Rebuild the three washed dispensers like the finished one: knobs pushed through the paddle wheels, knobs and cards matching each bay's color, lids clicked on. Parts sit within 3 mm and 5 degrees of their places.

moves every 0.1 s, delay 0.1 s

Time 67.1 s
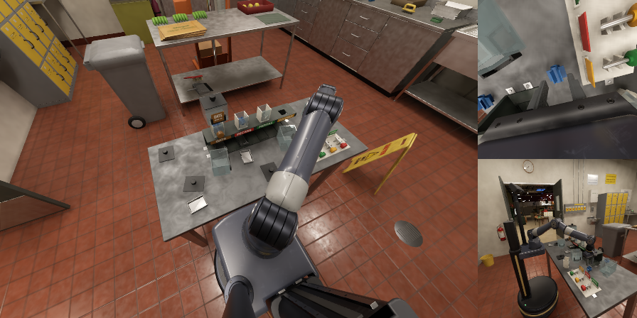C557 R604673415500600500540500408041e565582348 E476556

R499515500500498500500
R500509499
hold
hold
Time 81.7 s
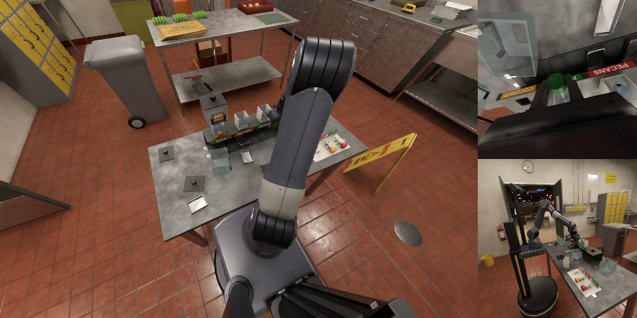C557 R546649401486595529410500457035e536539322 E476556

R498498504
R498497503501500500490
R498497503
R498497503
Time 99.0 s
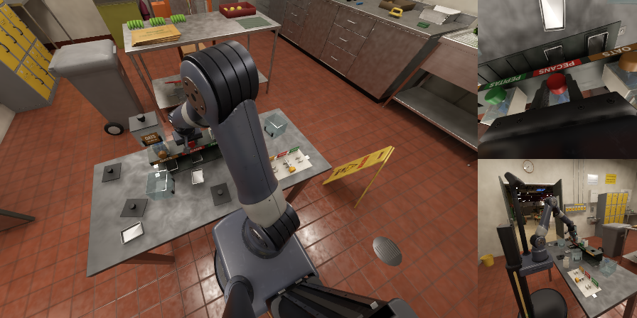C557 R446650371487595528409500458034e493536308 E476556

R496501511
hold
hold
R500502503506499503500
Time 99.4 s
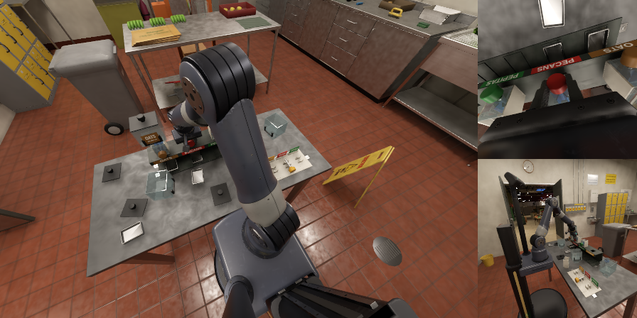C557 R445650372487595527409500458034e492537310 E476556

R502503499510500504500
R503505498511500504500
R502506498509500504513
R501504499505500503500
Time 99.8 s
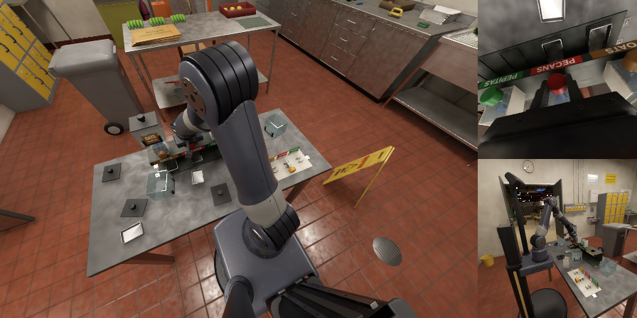C557 R445651371483590540409501458034e493535307 E476556

R501502500502500501500
hold
R501498499
R503493494
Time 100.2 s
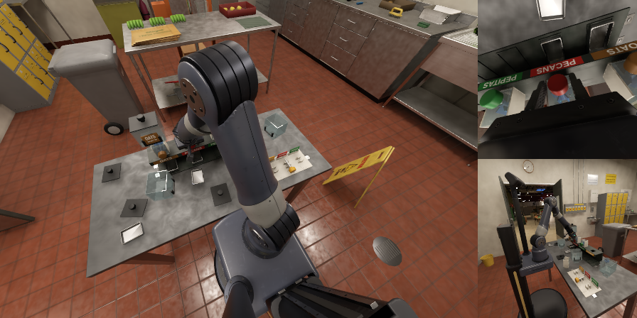C557 R446652371481589542409501458047e493535306 E476556

R506487488
R511482481
R516480478499500500531
R531487480497503498500
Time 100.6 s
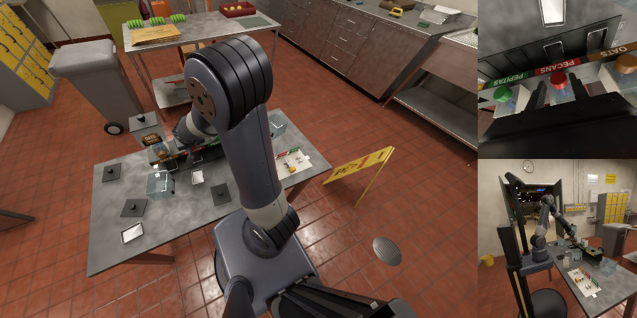C557 R450645364481589542409501458051e499530298 E476556

R546496483495506496500
R558504486493509496500
R563508487492511495500
R564510486491513495500
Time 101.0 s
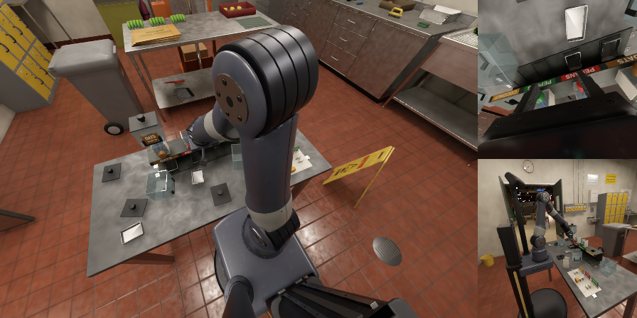C557 R469645357489592536406502467078e507527293 E476556

R563509484490515496500
R563507482489516497500
R563505480488517498500
R562503478488519499500
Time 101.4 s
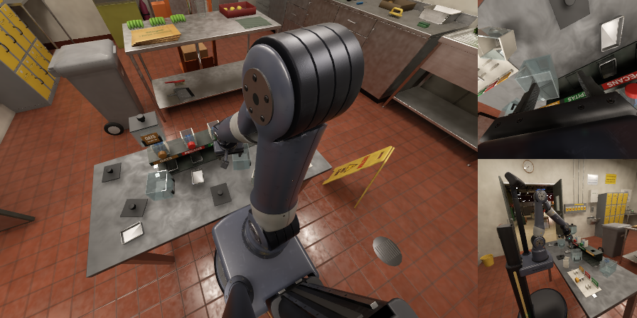C557 R495649349500597523401503487078e515525289 E476556

R560501478489521500500
R554502482491521502500
R547505485493520503500
R531512485493515502500
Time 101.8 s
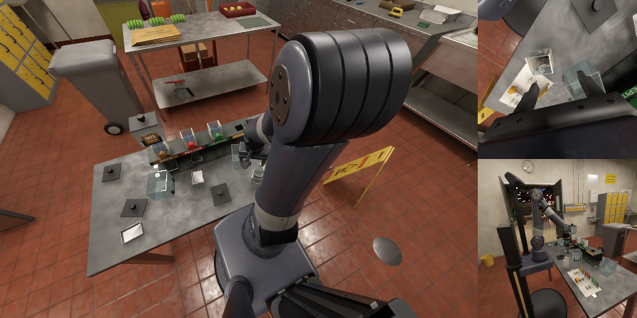C557 R520650339501600507402500520078e522524285 E476556

R516518484493508501500
R507519490495503500500
R503515497
R501509500
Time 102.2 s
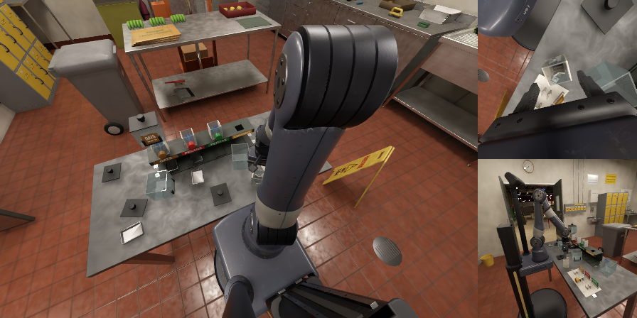C557 R525657335500600500404500528078e523526293 E476556

hold
hold
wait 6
R500500500
R499500501
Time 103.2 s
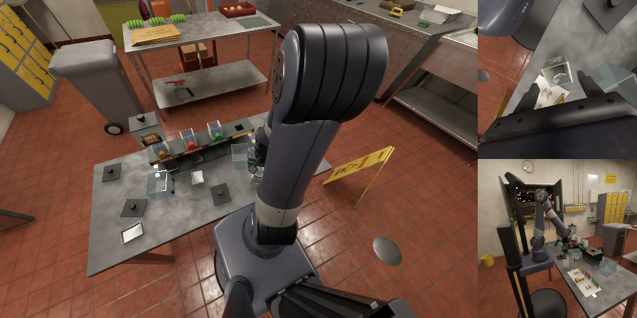C557 R525658335500600500404500527078e523526294 E476556

hold
R500500500
hold
R501501500
R501507500
R500514499
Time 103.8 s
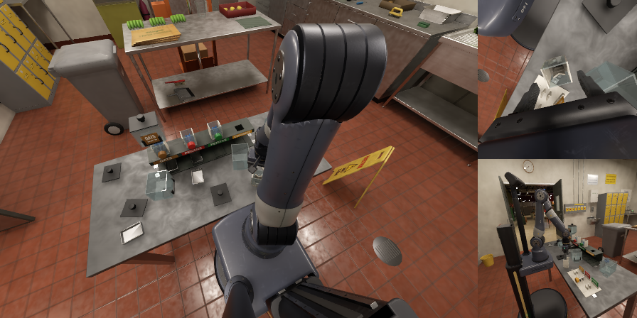C557 R524658335500600500404500527078e523526294 E476556

R500520499
R500523500500500500489
R500520500
R500514500
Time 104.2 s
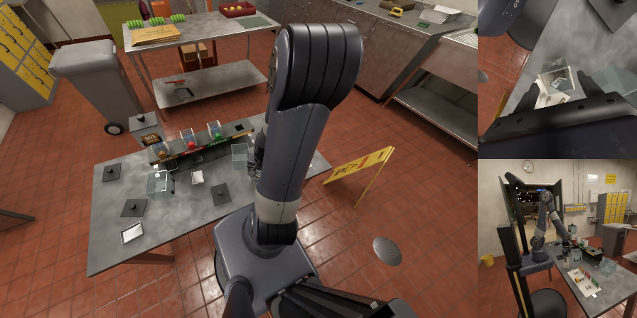C557 R524666335500600500404500528077e523529304 E476556

hold
R501501500
hold
R500500499499500500487
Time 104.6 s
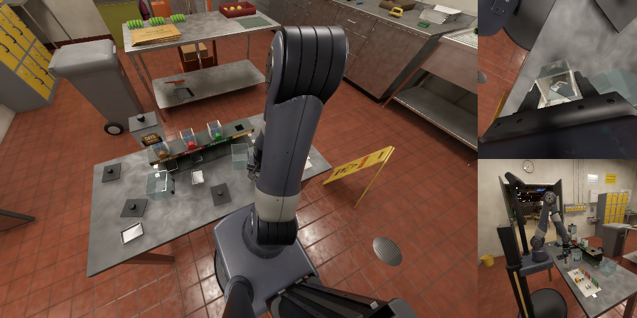C557 R524670335500600500404500527067e523531309 E476556

hold
R500500500500500500500
hold
hold
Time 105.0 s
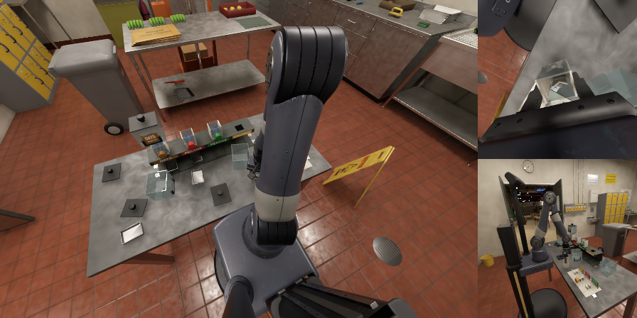C557 R524670335500600499404500528058e523531309 E476556

hold
R500491500
R502480501500499500500
R509466506500495500500
R517458513500491500500
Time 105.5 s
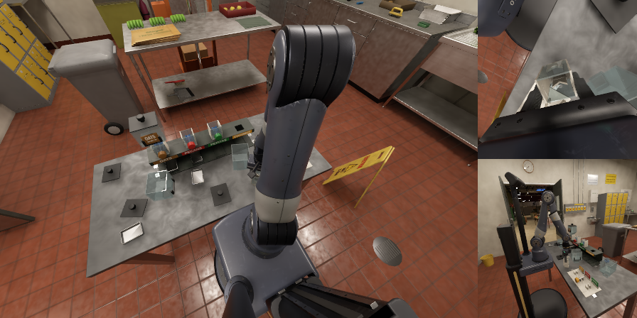C557 R525666335500600499404500527058e523529304 E476556

R519458526500489500500
R516460540500487500500
R509466549500486500500
R501469553500485500500
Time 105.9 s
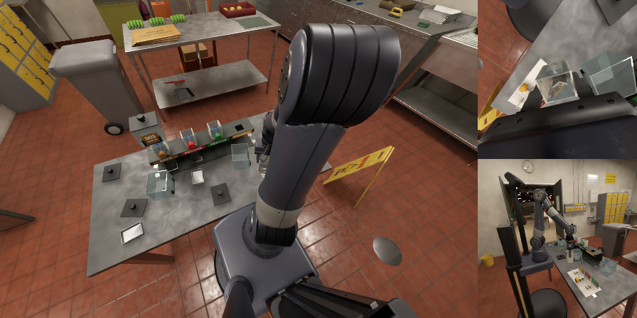C557 R532649346500600499401500511058e525526292 E476556

R493473554500486500500
R486474555500486500500
R480477554500486500500
R475480552501486500500
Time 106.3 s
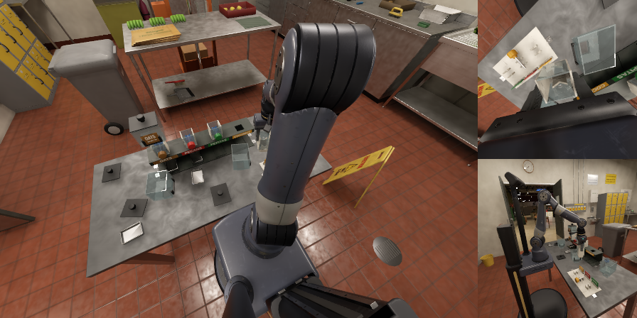C557 R530636369500600499401500490058e525528302 E476556

R470483550501487500500
R465486548500488500500
R462492544500489500500
R462499538501490501500
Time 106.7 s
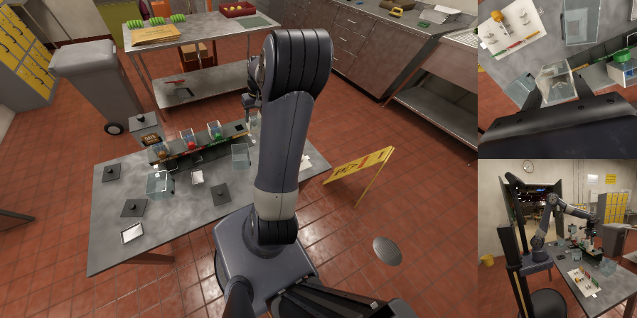C557 R518629391501600498404500470058e521534316 E476556

R468508528501493501500
R478515517501496500500
R490517507
R498514501
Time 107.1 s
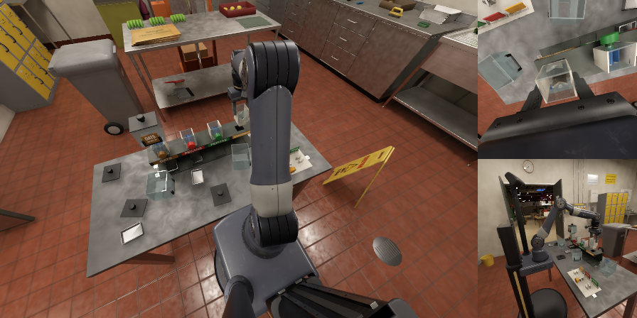C557 R505632404501600499408500460058e515542327 E476556

R501508499
R501502499
hold
hold
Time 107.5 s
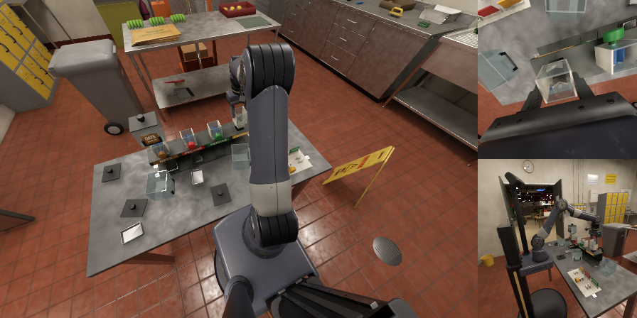C557 R504636405501600499408500460058e514543329 E476556

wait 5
R501499498
hold
hold
hold
R500503499
R500507498500500501500
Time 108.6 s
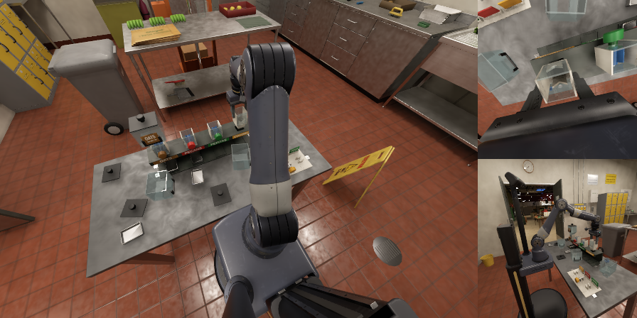C557 R504636405501600499408500460058e514543329 E476556

R500510498
R500511499
R500512499
R500512499
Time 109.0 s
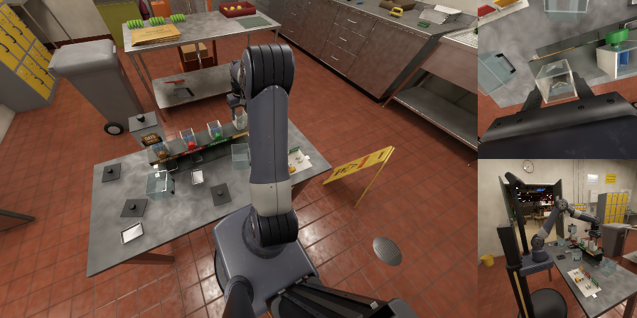C557 R504640404500600499408500460058e514544330 E476556

R501511499
R501509499
R501505499
R500502499
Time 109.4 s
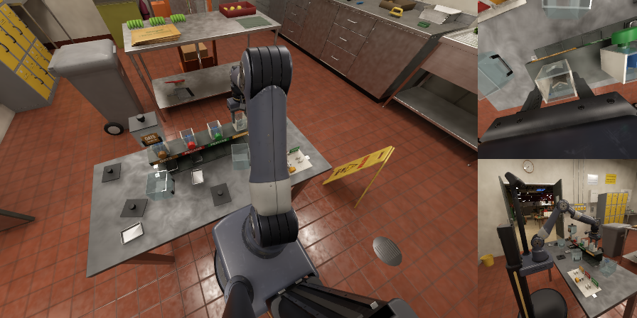C557 R504645404500600499408500460058e514545332 E476556

hold
hold
R501499499
hold
R501499499500500500510
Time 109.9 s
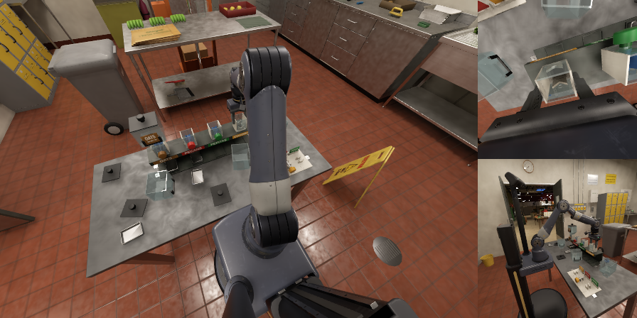C557 R504646404500600499408500460058e514545332 E476556

hold
hold
hold
R500498499
R500490499
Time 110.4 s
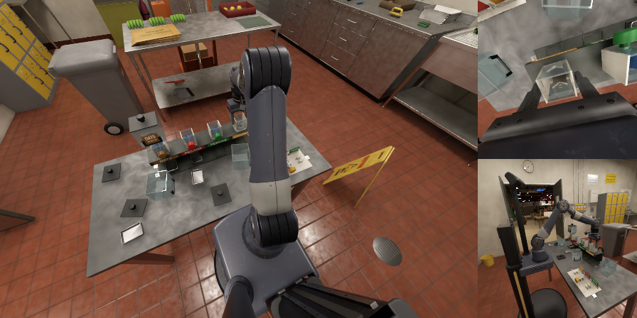C557 R504646404500600499408500460068e514545332 E476556

R500480500
R501472501500499500500
R500470504500495500473
R499477518500487501500
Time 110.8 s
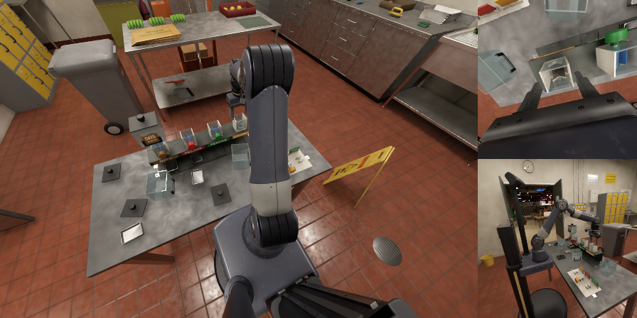C557 R504637405500600499409500458068e514544330 E476556

R499489534499478501500
R504504544498470501500
R508516544499465502500
R513524539499463502500
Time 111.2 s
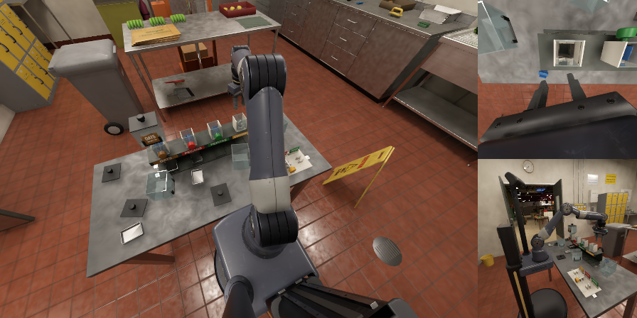C557 R505636422498600497434496425041e515556342 E476556

R515529533499463501500
R514533527499464501500
R513537522498464501500
R508540517498465500500
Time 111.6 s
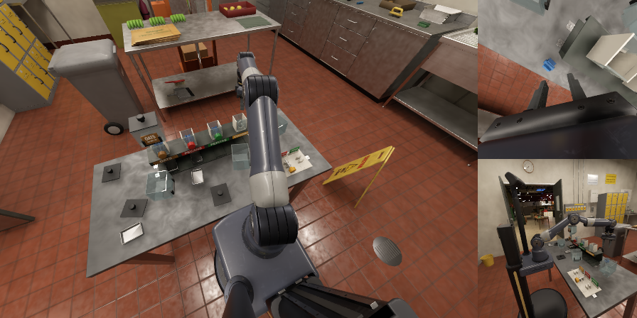C557 R511648434498600493477493403041e516571353 E476556

R501542512499468500500
R497539507500476500500
R497533503500484500500
R498524501500491500500
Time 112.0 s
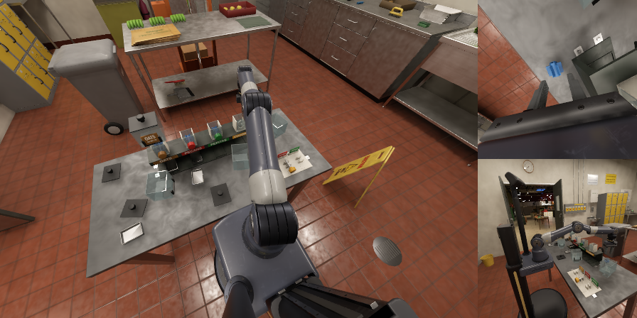C557 R511665438501600491518491402041e516589360 E476556

R499516500
R500508499
hold
hold
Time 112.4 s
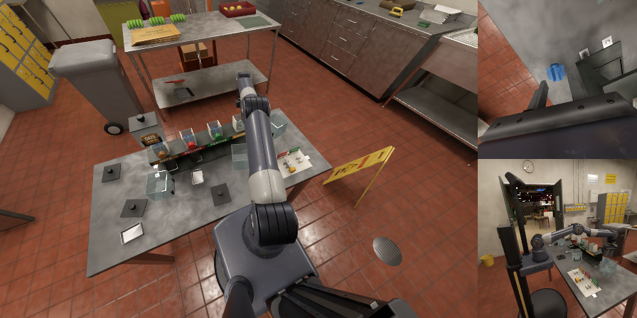C557 R511672439502600491523491403041e515594362 E476556

hold
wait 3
R501508499500503500500
R501516498500505500492
R501518498
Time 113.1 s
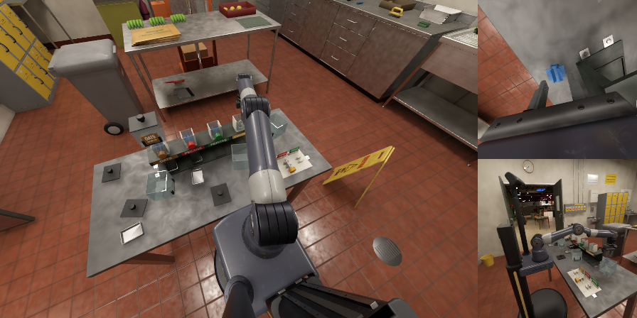C557 R511675438502600491519491402041e516595362 E476556

R501515498
R500509499
hold
hold
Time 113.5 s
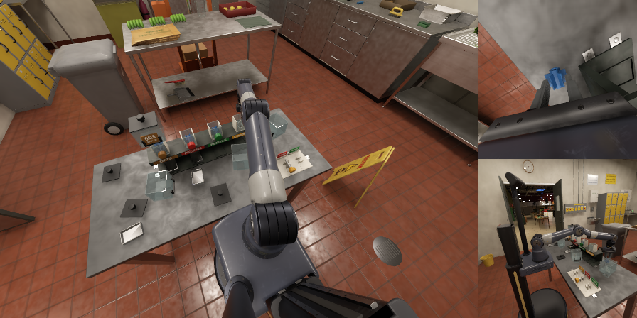C557 R511679438501600491519491402033e516597362 E476556

R501499499500500500486
hold
hold
R500499499
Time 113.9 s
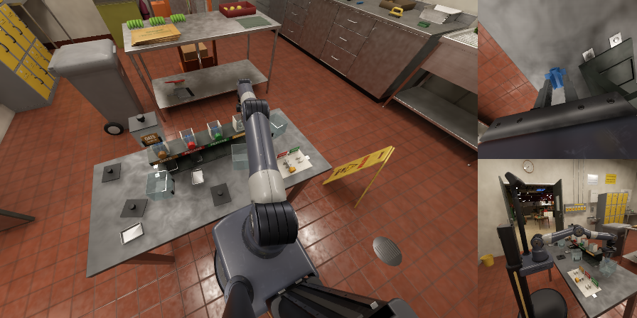C557 R511679438501600491519491402024e516598362 E476556

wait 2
R500491499500501500500
R499480499500502500500
R497466500501508499500
R494455500500515498500
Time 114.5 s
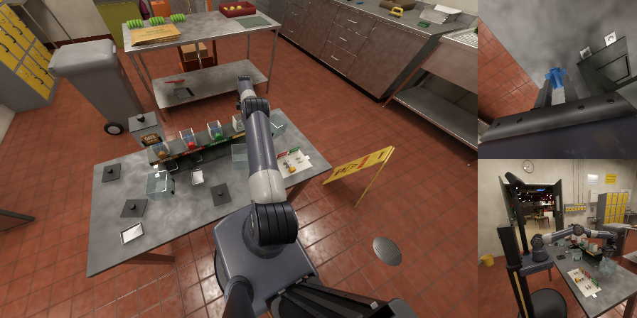C557 R511674438501600491516491402024e516596362 E476556

R490446498500522497500
R487443494500527496500
R486442488499531496500
R487445482498533496500
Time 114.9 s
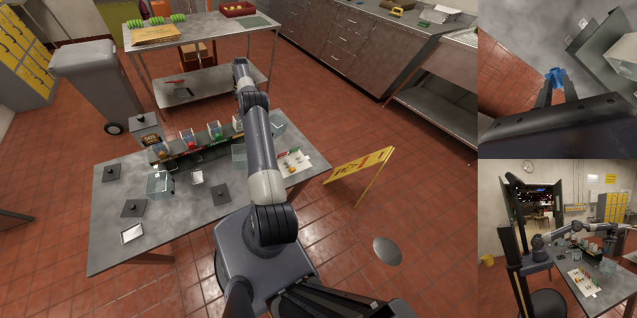C557 R506651437503599490481491402024e513587360 E476556

R490449474498534496500
R493452467497535496500
R497457459497534497500
R500464455496532497500
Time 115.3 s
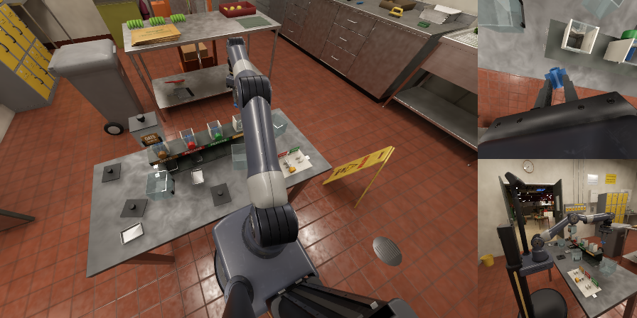C557 R502630426503599485435491425024e511571352 E476556

R504473455497527498500
R506485459497522499500
R507500470498517499500
R505512482498511500500
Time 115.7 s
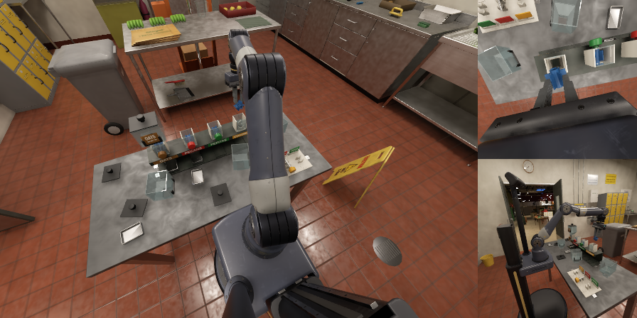C557 R503620408499598481411491455024e514551338 E476556

R502516491499506500500
R501513497
R501507499500500500500
hold
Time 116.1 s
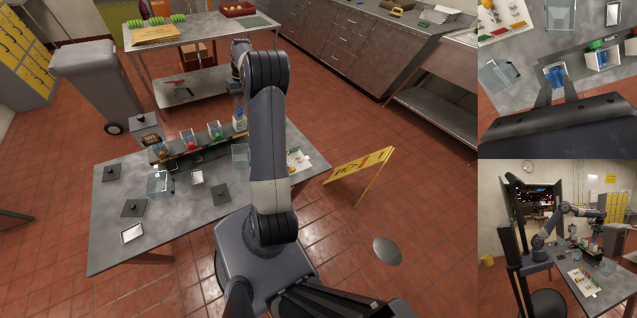C557 R504626405498598480408490462024e515548335 E476556

hold
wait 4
R500507500
R500515500501500500500
R500516499
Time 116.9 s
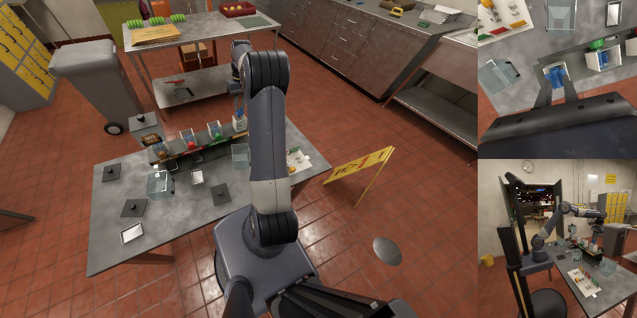C557 R504629405498598480408490462024e515549336 E476556

R500511499
R499506501
R499502503501500500500
R500502501504500502500
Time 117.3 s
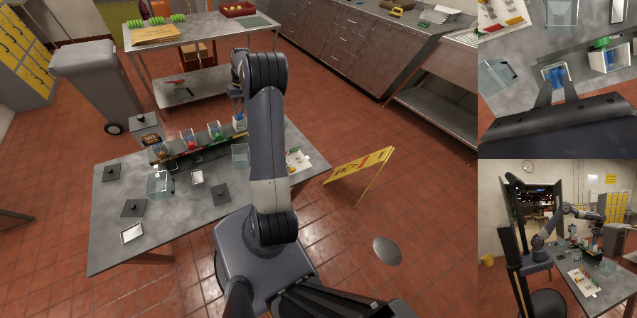C557 R503633405498598480408491462024e514550337 E476556

R501504498507500503500
R502505497509500504500
R502505496508500504500
R501503497505500502500
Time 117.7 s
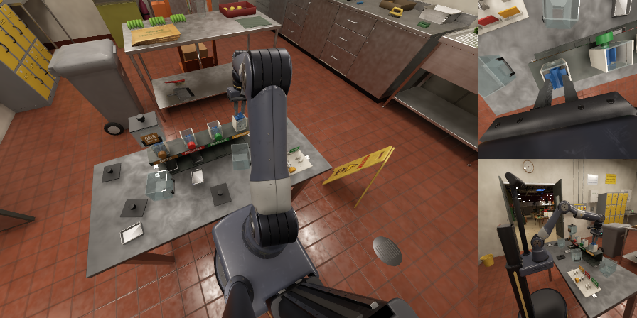C557 R503635405495599489408491461024e515547333 E476556

hold
hold
hold
R501507498
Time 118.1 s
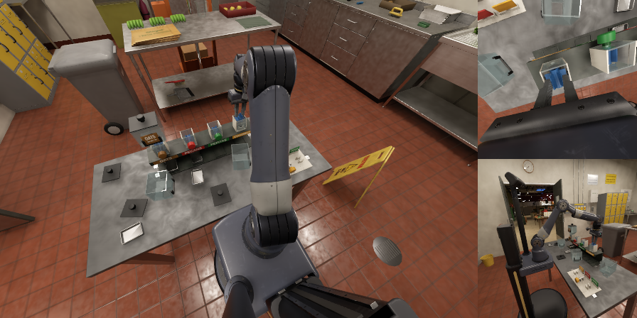C557 R504636405493600493409491461024e516545331 E476556

R501515498
R501518499
R500516499
R500514499
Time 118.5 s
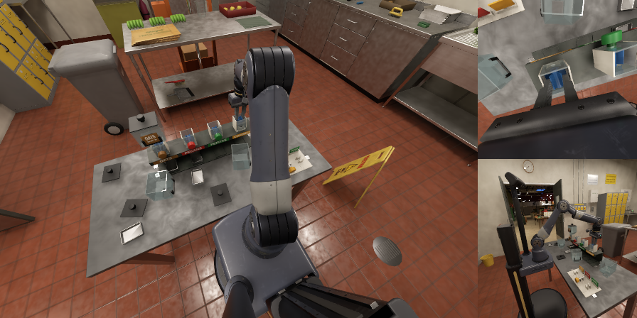C557 R504642404493600493409491461024e516546333 E476556

R500510499501500500510
R501505499501500500504
R501500499
R501492499
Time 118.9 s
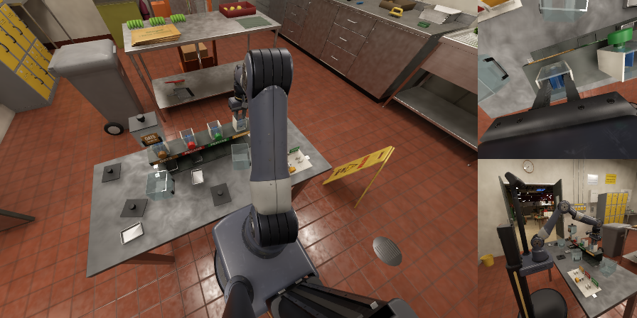C557 R504646404493600494409491461027e516547334 E476556

R500483499
R500473499500499500500
R500469497500497500540
R499471487500489500540
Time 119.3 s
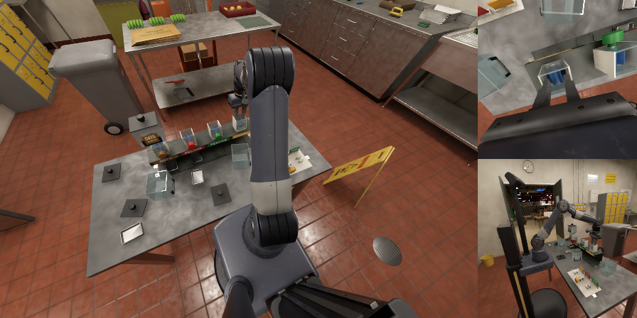C557 R503639404493600494409491460028e516545332 E476556

R497478475501481499540
R497488464502473499540
R497499459502468499540
R499506459502466499540
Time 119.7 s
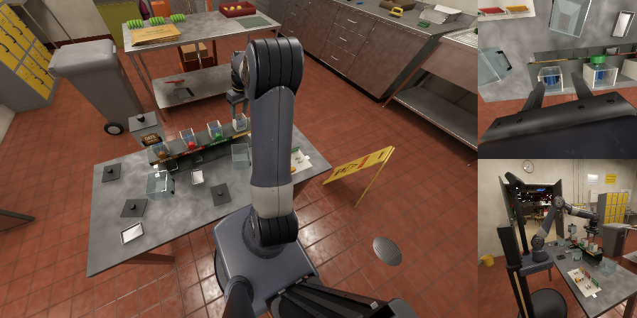C557 R502630395496600494422493437060e516538322 E476556

R502509460502465499540
R504512460502465499532
R506514460502466500500
R506517462502469500500
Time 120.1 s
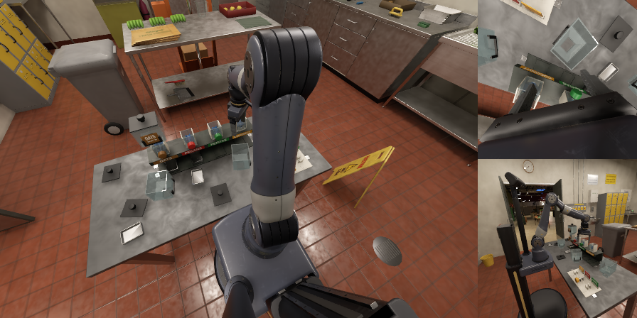C557 R502634377500600496464497407096e516531309 E476556

R506521464502472500500
R504524475501479500500
R503524485501486501500
R501520494
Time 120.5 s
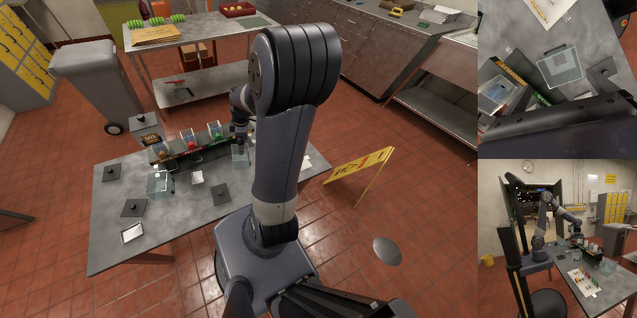C557 R504644363500600499507499400110e517529303 E476556

R501515498500498500500
R500508499
hold
hold
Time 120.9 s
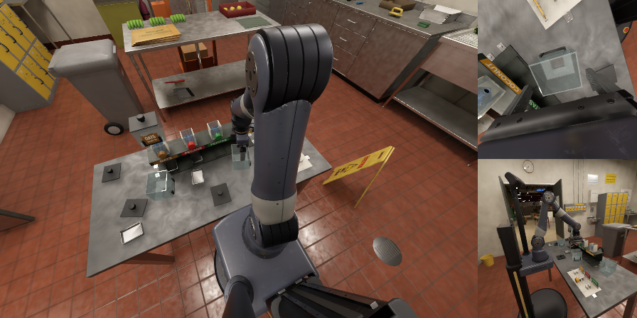C557 R504650361500600500511500401110e516529305 E476556

R501500500
hold
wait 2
R501506500
R501514501
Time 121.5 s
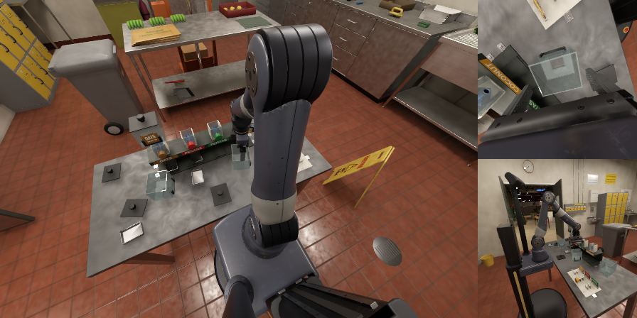C557 R504650361500600500510500401110e516530305 E476556

R501521501
R500524500
R500520499
R501513499
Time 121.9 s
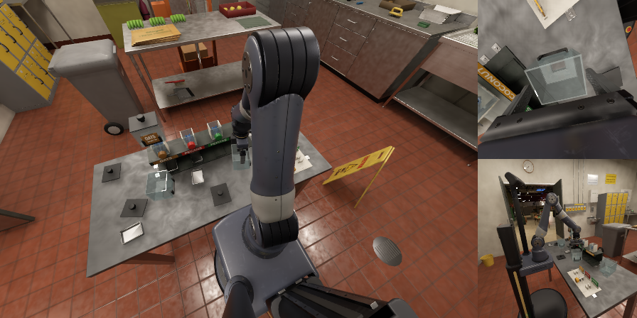C557 R504658362500600499510499401110e515532312 E476556

R501506500
hold
R500500500
R500500499500500500486
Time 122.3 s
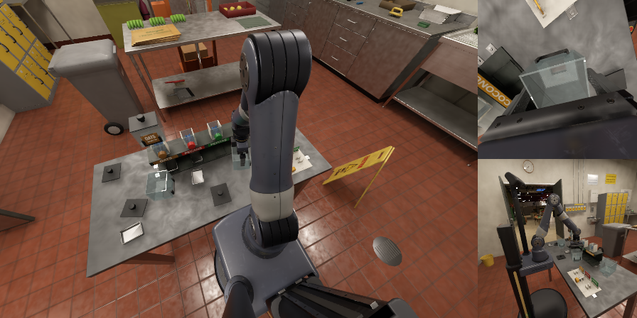C557 R505662362500600500510499401110e514534314 E476556

hold
hold
hold
hold
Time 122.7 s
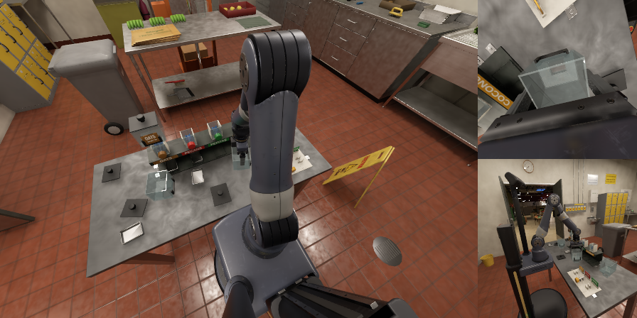C557 R504662361500600499510499401100e514534314 E476556

hold
R500490500500501500500
R500479501500502500500
R496466503500507500500
R490455506499514499500
